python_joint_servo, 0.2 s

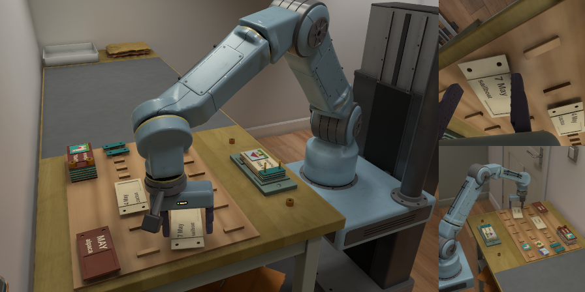R joints -31 40 -14 80 -10 71 102, 600 233 818, 1 0 -100, 96 -27 1, 65. Torso joints 334. Camera 714 749 1247, -34 -83 -45, -92 38 -1
arm.servo_j([-0.549, 0.692, -0.237, 1.404, -0.174, 1.245, 1.786])
arm.gripper.move(0.065)
torso.move(0.334)

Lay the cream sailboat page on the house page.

arm.servo_j([-0.549, 0.701, -0.235, 1.416, -0.163, 1.219, 1.792])
